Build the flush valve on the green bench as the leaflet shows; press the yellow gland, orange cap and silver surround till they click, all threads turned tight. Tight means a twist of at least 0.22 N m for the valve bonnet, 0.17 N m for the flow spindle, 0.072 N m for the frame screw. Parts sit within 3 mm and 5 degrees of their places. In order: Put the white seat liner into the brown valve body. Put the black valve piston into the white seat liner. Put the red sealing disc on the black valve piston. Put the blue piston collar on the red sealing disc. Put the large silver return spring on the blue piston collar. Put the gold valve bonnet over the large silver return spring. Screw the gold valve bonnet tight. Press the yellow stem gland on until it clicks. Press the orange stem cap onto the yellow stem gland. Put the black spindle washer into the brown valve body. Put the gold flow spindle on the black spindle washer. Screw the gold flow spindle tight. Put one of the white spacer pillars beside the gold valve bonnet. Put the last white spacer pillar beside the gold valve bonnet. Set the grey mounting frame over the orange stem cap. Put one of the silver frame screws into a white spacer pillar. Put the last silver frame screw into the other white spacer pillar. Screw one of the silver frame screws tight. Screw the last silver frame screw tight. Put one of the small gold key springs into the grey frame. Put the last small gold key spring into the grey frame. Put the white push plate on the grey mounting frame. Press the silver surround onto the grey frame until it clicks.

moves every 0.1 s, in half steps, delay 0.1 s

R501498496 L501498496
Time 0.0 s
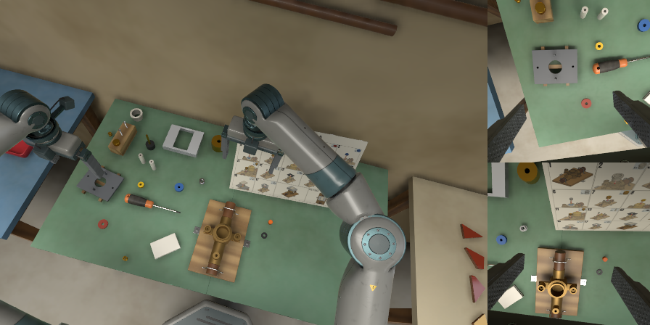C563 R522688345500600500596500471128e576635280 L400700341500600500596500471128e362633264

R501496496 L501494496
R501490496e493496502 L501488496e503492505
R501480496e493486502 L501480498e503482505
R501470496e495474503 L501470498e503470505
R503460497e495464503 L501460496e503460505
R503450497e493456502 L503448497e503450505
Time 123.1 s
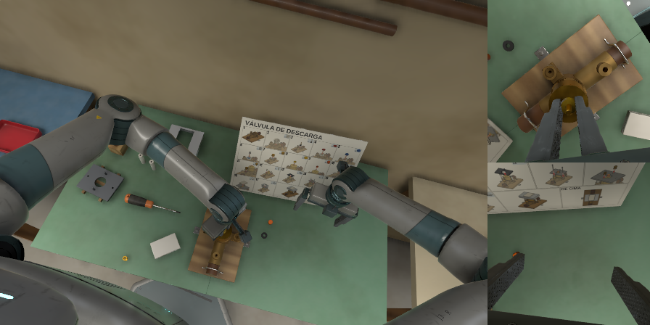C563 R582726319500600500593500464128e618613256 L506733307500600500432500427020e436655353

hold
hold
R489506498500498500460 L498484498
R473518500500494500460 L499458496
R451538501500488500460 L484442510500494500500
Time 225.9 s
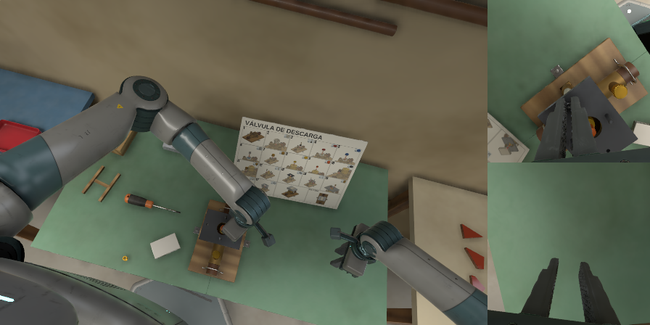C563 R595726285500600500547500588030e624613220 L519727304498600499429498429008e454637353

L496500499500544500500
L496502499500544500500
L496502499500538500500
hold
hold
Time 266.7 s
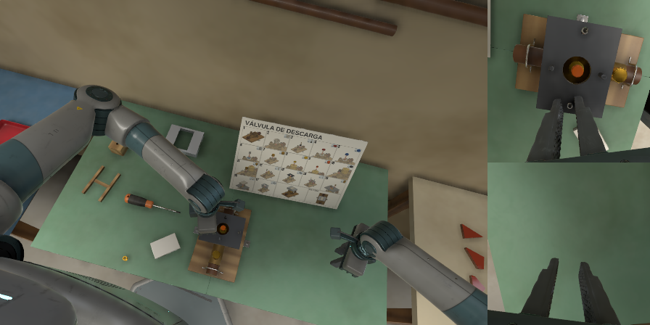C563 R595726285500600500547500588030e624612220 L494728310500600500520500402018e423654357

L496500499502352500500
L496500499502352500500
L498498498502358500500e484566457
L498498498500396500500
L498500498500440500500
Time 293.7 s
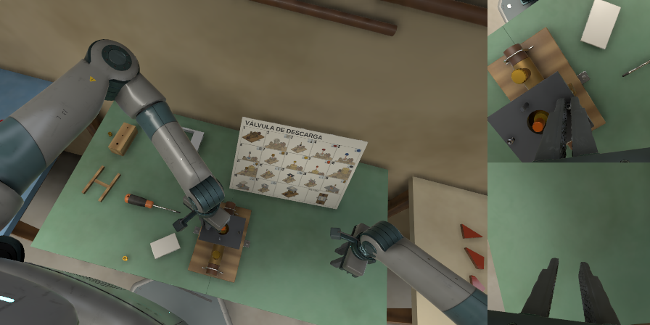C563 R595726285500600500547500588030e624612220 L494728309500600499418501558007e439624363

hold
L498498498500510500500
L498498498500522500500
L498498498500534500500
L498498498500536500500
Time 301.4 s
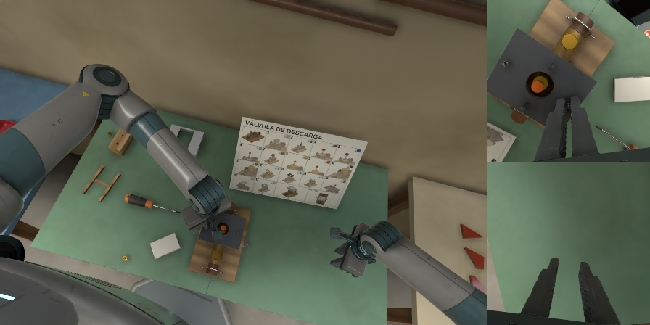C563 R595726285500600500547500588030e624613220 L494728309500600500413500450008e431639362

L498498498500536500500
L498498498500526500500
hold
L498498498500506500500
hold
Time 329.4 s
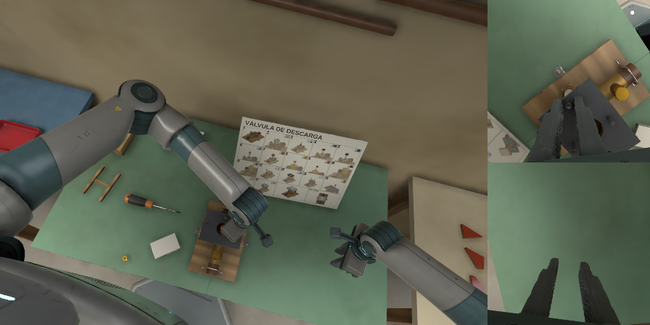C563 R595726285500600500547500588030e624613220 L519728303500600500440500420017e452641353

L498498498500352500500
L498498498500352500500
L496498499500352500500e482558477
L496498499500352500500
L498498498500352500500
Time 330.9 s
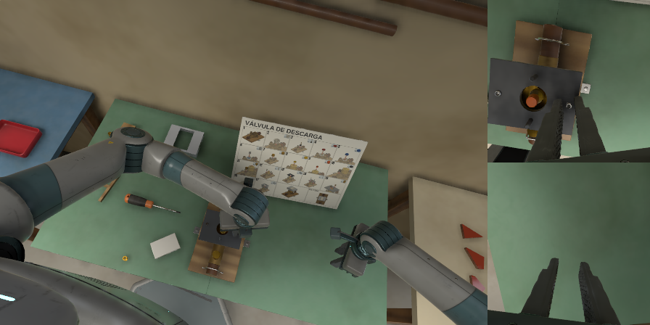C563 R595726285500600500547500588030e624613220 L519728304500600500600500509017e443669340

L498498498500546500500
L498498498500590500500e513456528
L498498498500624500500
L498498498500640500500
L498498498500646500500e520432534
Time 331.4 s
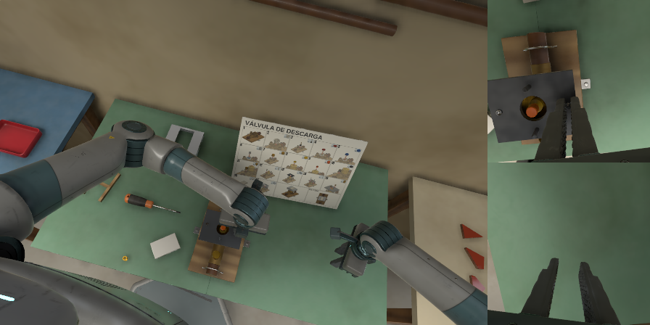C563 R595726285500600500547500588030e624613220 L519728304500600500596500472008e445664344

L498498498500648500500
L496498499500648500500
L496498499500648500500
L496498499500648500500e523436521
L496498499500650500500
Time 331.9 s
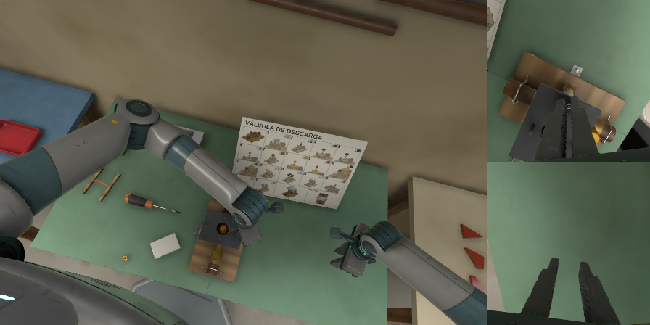C563 R595726285500600500547500588030e624613220 L519728304500600500527500404008e448651350

L496498499500650500500
L496498499500648500500
L496498499502648500500
L496498499502648500500e530442505
L496498501502650500500
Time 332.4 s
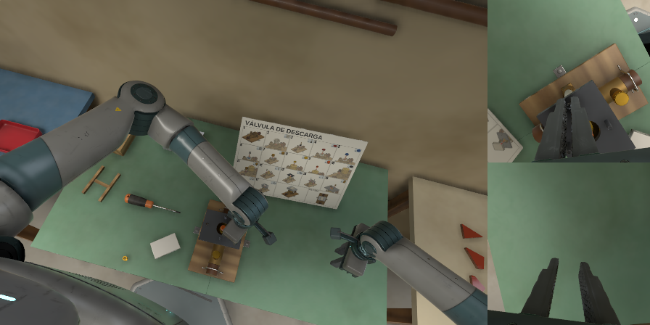C563 R595726285500600500547500588030e624613220 L519728303500600500432500427008e453640353

L496498501500650500500
L496498501500648500500
L498498500500648500500
L498498500502648500500
L498498500502648500500e526454496
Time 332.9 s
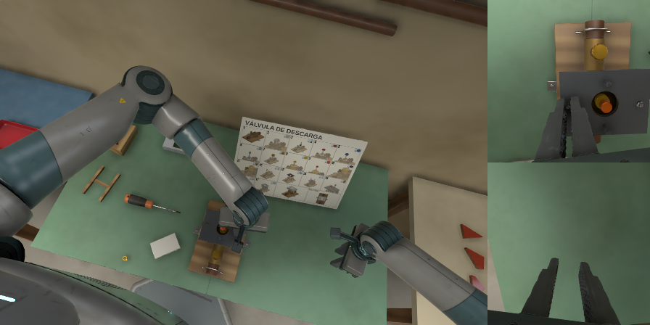C563 R595726285500600500547500588030e624613220 L519728303500600499402500521008e458629354

L498498500502650500500
L498500500500634500510
L498498500500558500500
L498500498500470500500
L498498498500400498500e486526503
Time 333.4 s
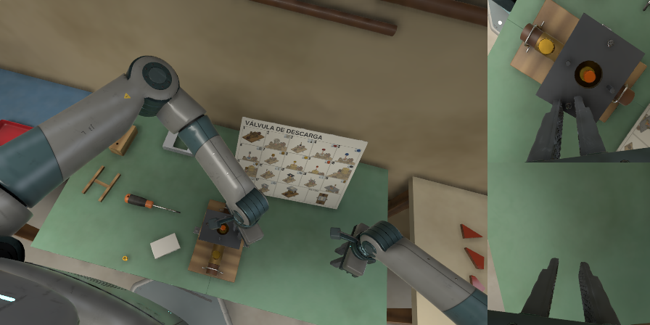C563 R595726285500600500547500588030e624613220 L519728304499600500456500590018e462622353

L498498498500368498500
L498498498502356500500
L498498498500352500500
L498498498500352500500
L498498498500350500500
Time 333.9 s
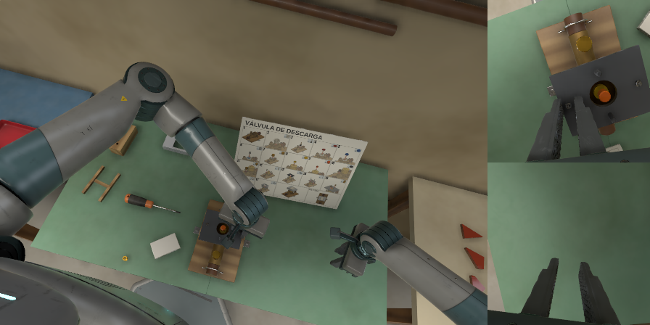C563 R595726285500600500547500588030e624613220 L519728303500600499405500530018e458628354

L498498498500350500500e481546496
L496500499500350500500
L496500499500352500500
L498500500500352500500
L498500498500352502500
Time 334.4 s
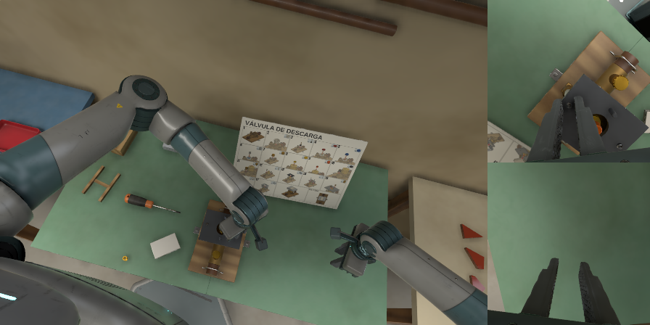C563 R595726285500600500547500588030e624613220 L519728303501600499425500434018e453638353

L498498498500352502500
L498498498500350500500e483556481
L498498500502350500500
L496498499502350500500
L496500499500352500500
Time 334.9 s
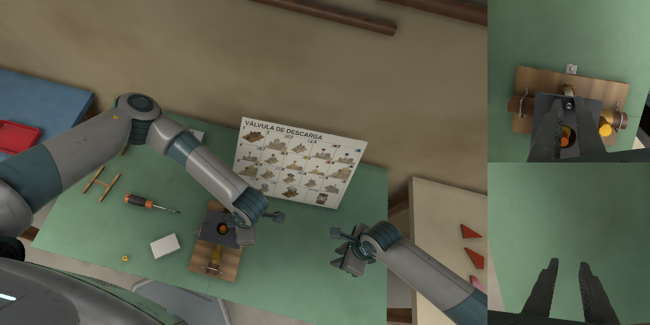C563 R595726285500600500547500588030e624613220 L519728304500600500518500402018e449650350

L496500499500352500500e483562471
L498500498500352500500
L498498498502352500500
L498498498500358500500
L496498499500396500500e491544471
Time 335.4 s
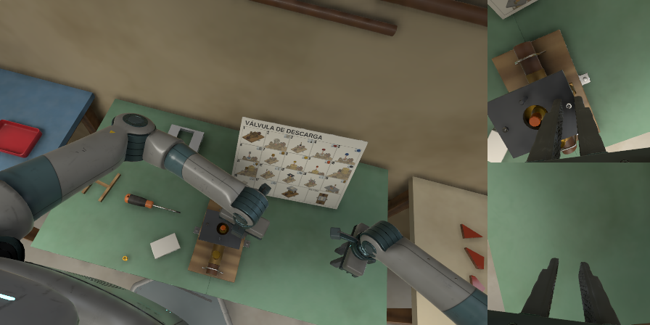C563 R595726285500600500547500588030e624613220 L519728304500600500593500464018e445662345

L496500499500440500500
hold
hold
hold
hold
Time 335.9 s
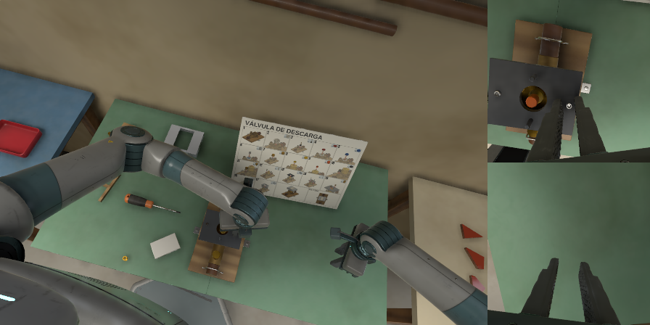C563 R595726285500600500547500588030e624613220 L519728304500600500600500509018e443668341

L498496498
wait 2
L498496498500508500482
L498498498500546500500
L498498498500590500500
L498498498500624500500e518440535
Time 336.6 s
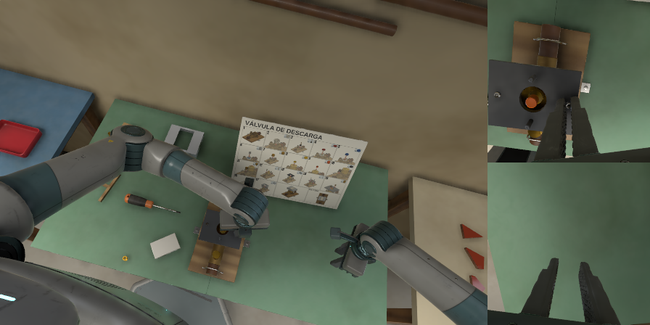C563 R595726285500600500547500588030e624613220 L519728304500600500600500503008e444667342

L498498498500640500500
L498498498500646500500
L498498498500648500500
L498498498500648500500e523434528
L498498498500648500500
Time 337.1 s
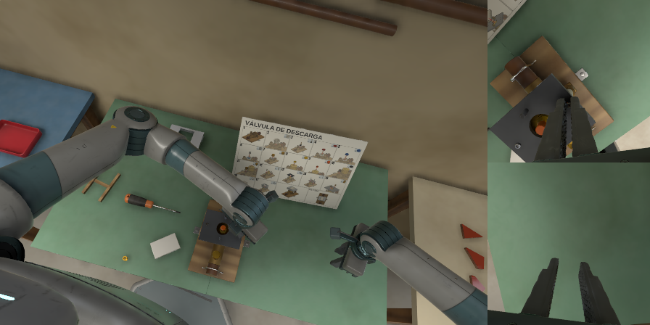C563 R595726285500600500547500588030e624613220 L519728304500600500563500422008e447656348

L498498498500648500500
L496498499500648498500
L496498499500650498500e522438515
L496498499500650498500
L498498498502650500500
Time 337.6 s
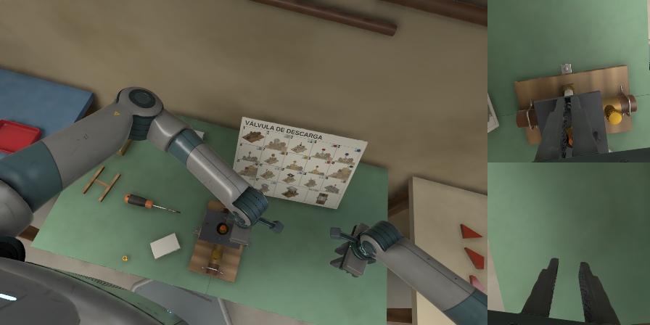C563 R595726285500600500547500588030e624613220 L519728303500600500466500406008e451644352

L498498498502648500500
L498498498502648500500
L498498498500648500500
L498498498500648500500e527448500
L498498498500648500500
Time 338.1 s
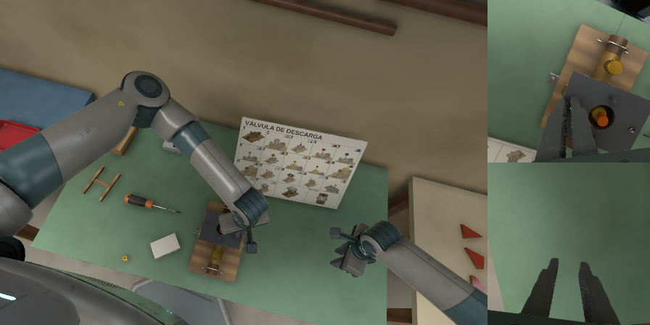C563 R595726285500600500547500588030e624613220 L519728303500600500402500480008e456633353

L498498498500650500500
L498498498500650500500
L498498498500650498500
L498500498500634498510e519462496
L498498498500558498500
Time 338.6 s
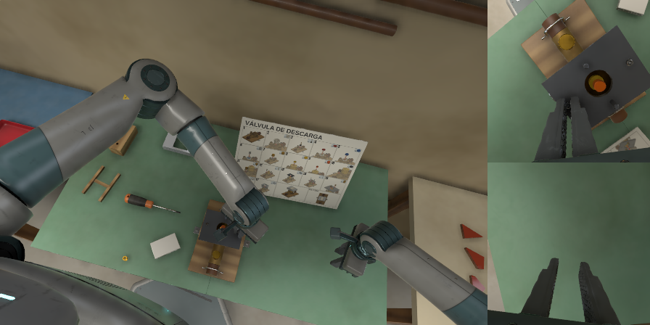C563 R595726285500600500547500588030e624613220 L519728303499600500432500574008e461623353

L498498500500472500500
L498498500500404500500
L496498501500370500500
L496498501500360500500
L496498499500356500500e482544500
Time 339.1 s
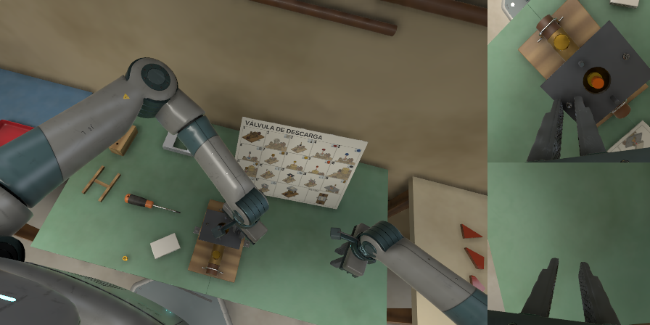C563 R595726285500600500547500588030e624612220 L519728303500600499425500566018e460624353

L498498498502356500500
L498498498502354500500
L498498498500354500500
L498500498500354500500e480550494
L498498498500356500500
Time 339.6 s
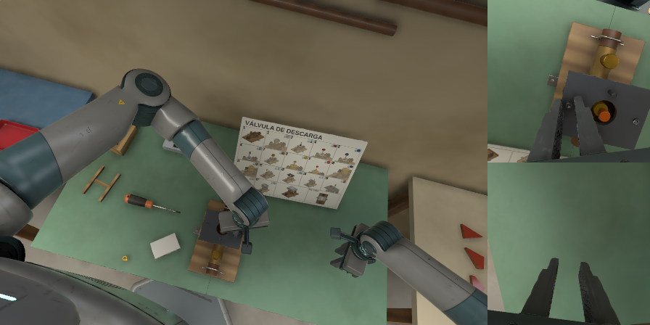C563 R595726285500600500547500588030e624613220 L519728303500600500404500473018e455633354

L498498500500356500500
L496500499500356500500
L498498498500354500500e483552488
L498498498500354500500
L498498498500354500500
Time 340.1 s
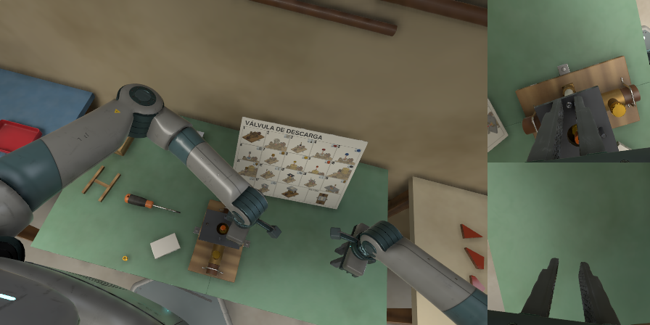C563 R595726285500600500547500588030e624613220 L519728304500600500470500405018e451644352

L496500499500356500500
L496500501500356500500
L496498501500356500500e484558473
L498498498500354502500
L498498498500354502500
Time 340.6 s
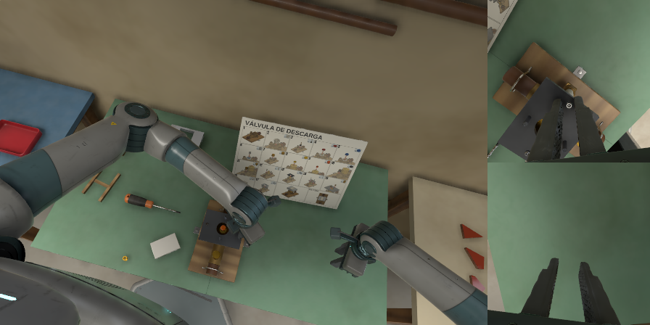C563 R595726285500600500547500588030e624613220 L519728304500600500564500423018e447656348

L498500498502362500500
L498498498502400500500e492540475
L496498499502442500500
hold
L498498498
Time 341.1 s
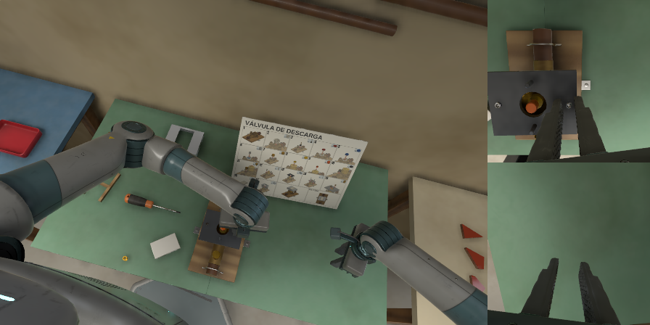C563 R595726285500600500547500588030e624613220 L519728304500600500600500494018e444666343

hold
hold
L498500498
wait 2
L498500498500508500483
L498500498500546500500
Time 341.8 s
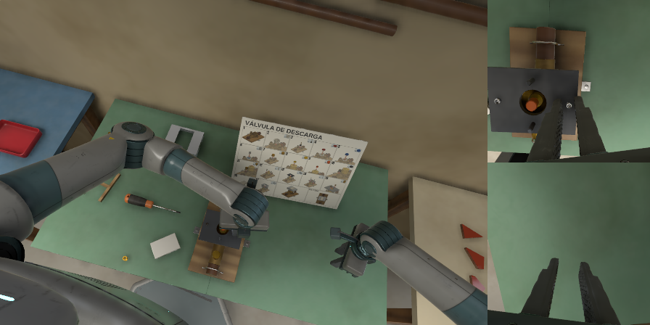C563 R595726285500600500547500588030e624613220 L519728304500600500600501497018e444666342

L498498498500590500500
L498498498500624500500
L498498498500640500500e520434534
L498498498500646500500
L498498498500648500500
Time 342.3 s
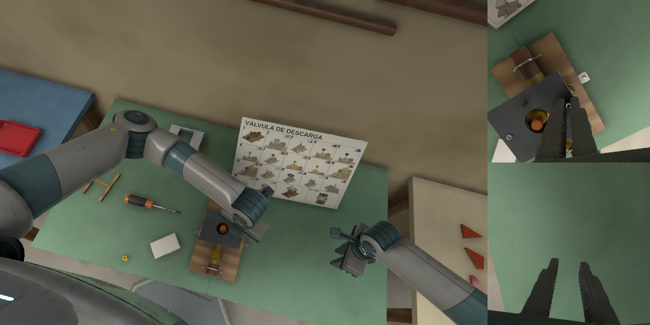C563 R595726285500600500547500588030e624613220 L519728304500600501577500436007e446659346

L498498498500648500500
L498498498500648500500
L498498498500650500500e525436519
L498498498500646500500
L498498498500624500500
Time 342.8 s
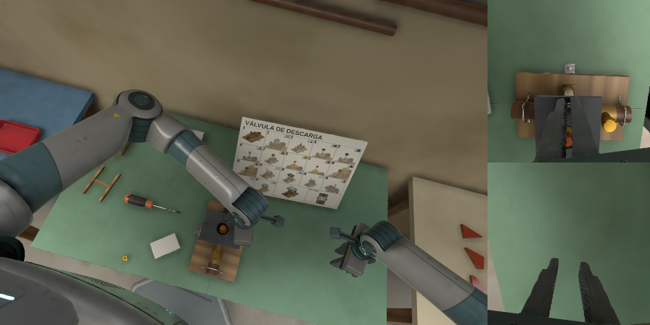C563 R595726285500600500547500588030e624613220 L519728303500600500485500401007e450646351

L498498498500600500500
L498498498500582500500
L498498498500574500500
L498498498500570500500
L498498498500568500500
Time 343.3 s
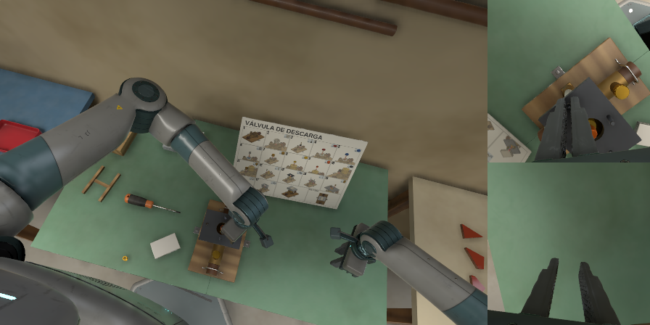C563 R595726285500600500547500588030e624613220 L519728303500600500427500432007e454638353

L498498498500568500500e511472504
L498498498500566498500
L498498498500556498500
L498498498500542500500
L498498498500530500500
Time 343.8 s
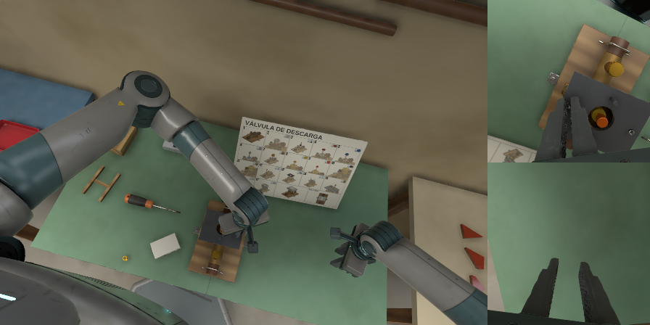C563 R595726285500600500547500588030e624613220 L519728303500600499405500470007e456634353

L498498498500498500500
hold
hold
hold
hold
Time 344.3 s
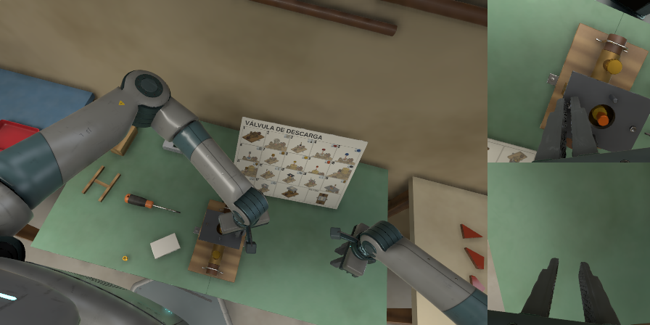C563 R595726285500600500547500588030e624613220 L519728303500600499404500472007e456633353

L498498498500510500500
L498498498500522500500
L498498498500532500500
L498498498500534500500
L498498498500526498500
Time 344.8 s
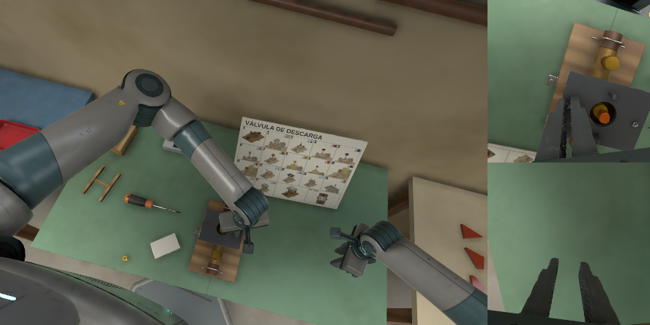C563 R595726285500600500547500588030e624613220 L519728303500600499402500482007e456632353

L498498498500516498500
hold
hold
hold
hold
L498498498500512500500
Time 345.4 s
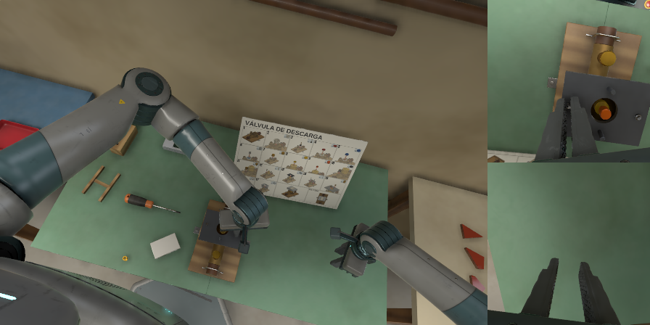C563 R595726285500600500547500588030e624613220 L519728303500600499400500491007e456632354

L498498498500524500500
L498498498500534500500
L498498498500534500500
L498498498500526500500
hold
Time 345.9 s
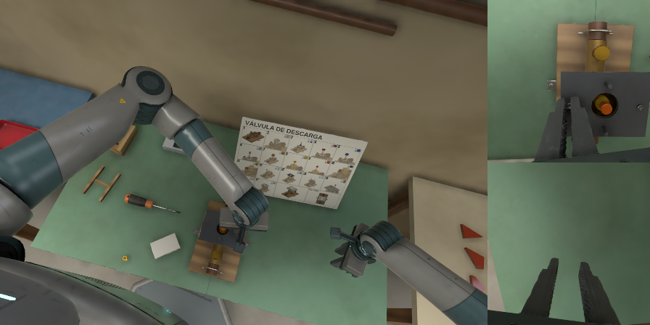C563 R595726285500600500547500588030e624613220 L519728303500600499400500508008e457630354

hold
hold
hold
L498498498502502500511
hold
hold
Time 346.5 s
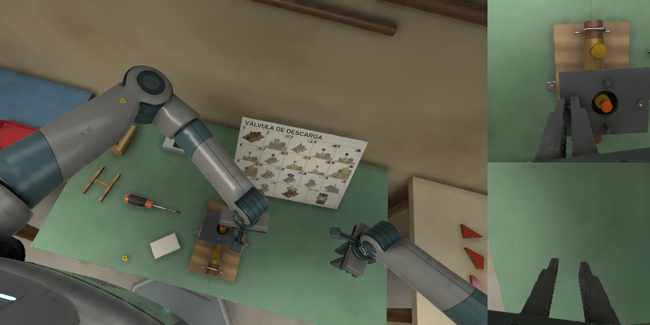C563 R595726285500600500547500588030e624613220 L519728303500600499401500512016e458630353

L498498498500500500500
L496494501
L496472501
L491446504502498498500
L472422521502494498500e472438529
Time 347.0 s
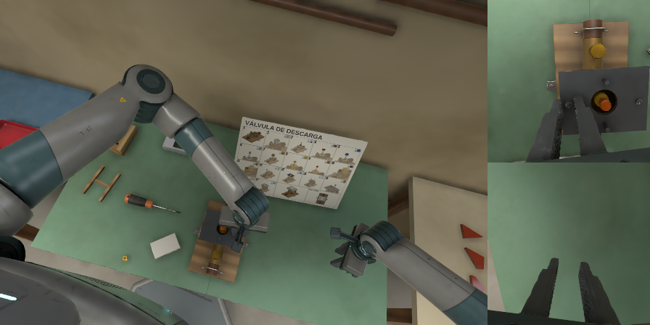C563 R595726285500600500547500588030e624613220 L519726303500600499401500513018e458629354

L445414539502490500500e446432541
L416440562500486500500e409448552
L397474577498482500500e383470554
L384506586498478500500
L381520589500478500500
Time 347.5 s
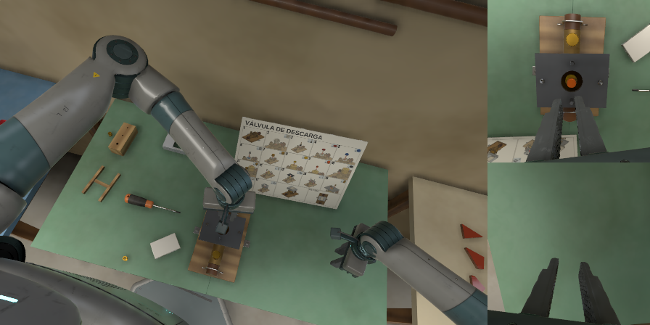C563 R595726285500600500547500588030e624613220 L507715314501600500400501504018e445619362

L379528589500478502500
L379530589500478502500
L379530589500478502500
L379530589500478500500
L377532590500478500500
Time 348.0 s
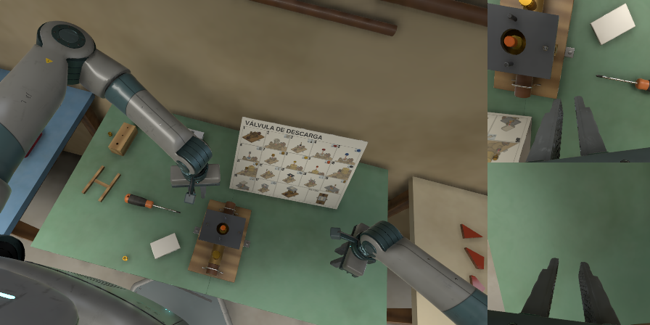C563 R595726285500600500547500588030e624613220 L483720332500600500401500489018e417619369

L377530592500478500500e366494496
L377530592500478500500
L379530591502478500500
L379530591502478500500
L379530589500478502500
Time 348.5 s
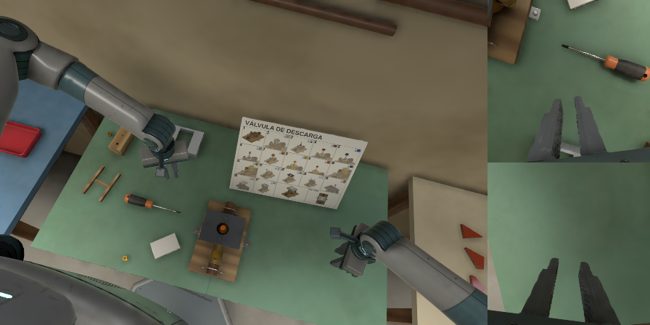C563 R595726285500600500547500588030e624613220 L460727351501600500403501474018e389619368

L379530591500478502500
L379532589500478500500e407496470
L379532591502478500500
L379530591502478500516
L379530591502478500500
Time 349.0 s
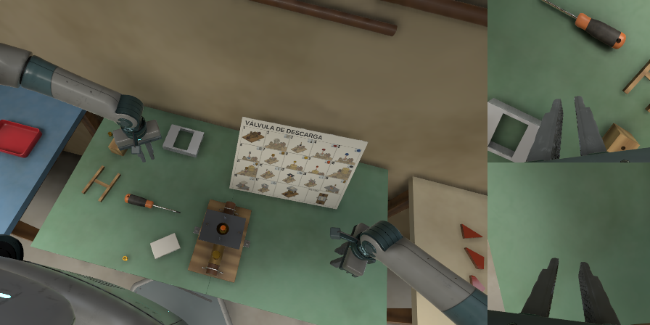C563 R595726285500600500547500588030e624613220 L436733369501600500409500460019e368618363

L379530589500478500500
L379530589500478500500
L379530591502478502500e460506478
L379530591502478502500e472508484
L381530591502478502500
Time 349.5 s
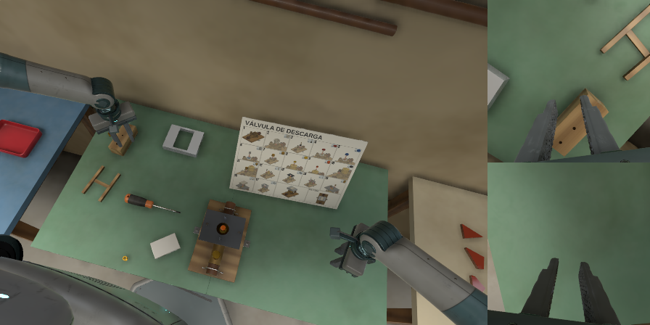C563 R594726285500600500547500588030e624613220 L413740388500600499416500446034e354619356

L385532588502478500500
L397538577502480500500
L423546557502486500500
L449550536
L475540518502496502500
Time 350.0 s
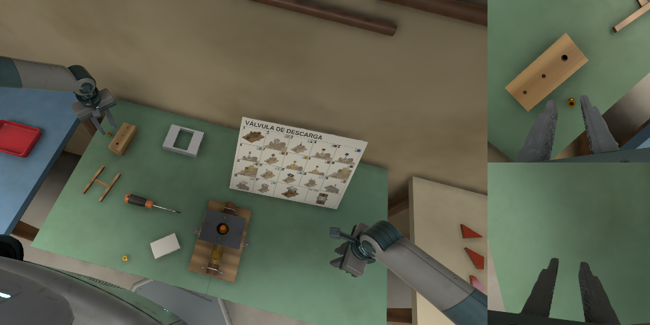C563 R594726285501600500547500588030e624613220 L393748403501600500423500436034e351624354

hold
hold
hold
L499498496500500500500
hold
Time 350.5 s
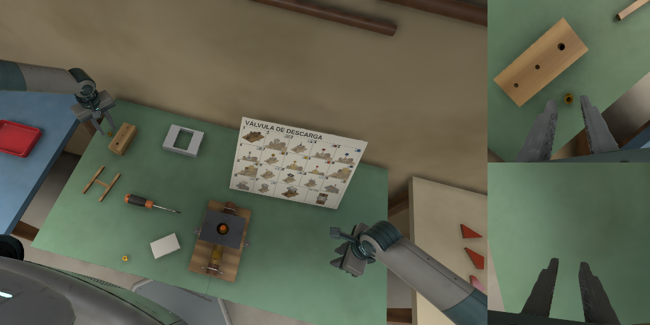C563 R595726285500600500547500588030e624613220 L391752405500600500424500435034e353627354

L500498498
hold
L500502498
L500516498
L500532498e525520509
L500540498e526526506
L500538498
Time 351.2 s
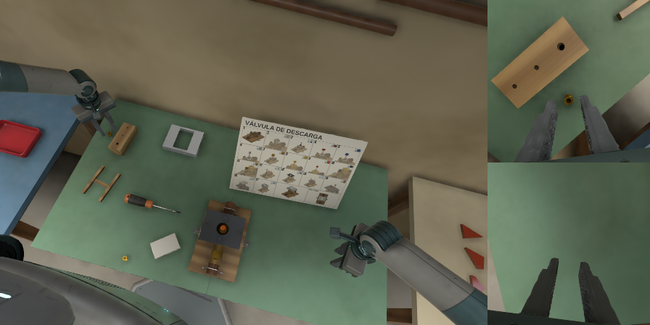C563 R594726285501600500547500588030e624613220 L391754405500600500424500435034e354629354

L502524498
L500512498
hold
hold
L500498498500500500466
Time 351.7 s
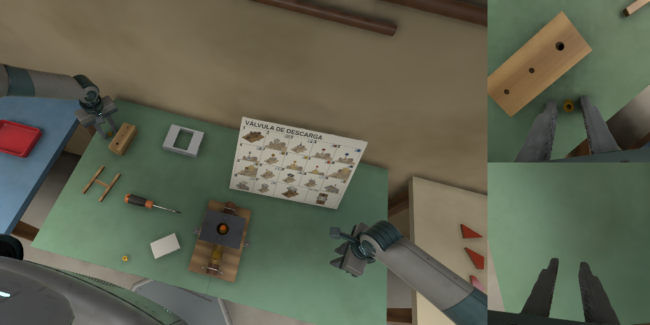C563 R594726286501600500547500588030e624613220 L391759405500600500424500435034e356632355

hold
hold
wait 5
L502498498
hold
hold
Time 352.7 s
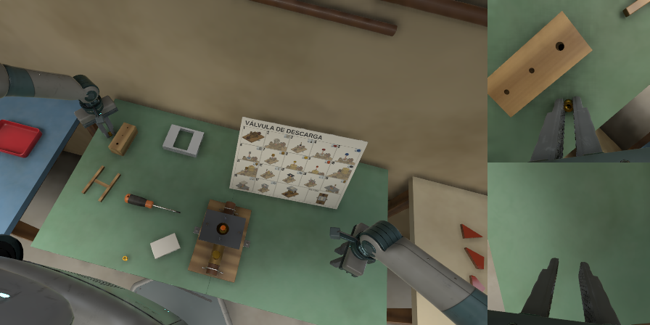C563 R594726285500600500547500588030e624613220 L391759405500600500424500435013e356632355

hold
hold
L501472496
L506446492
L522414481
L543402463500502500500e476434501
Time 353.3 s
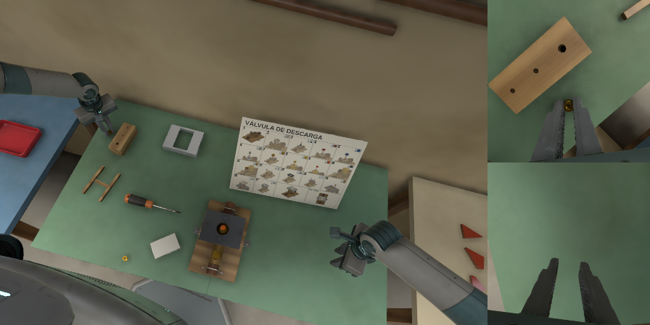C563 R594726286500600500547500588030e624613220 L392755405500600500424500435013e355630354

L569410445500506500500
L590430428
L604452417498508500500
L611464413498508500500
L615470410498508500500e543490525
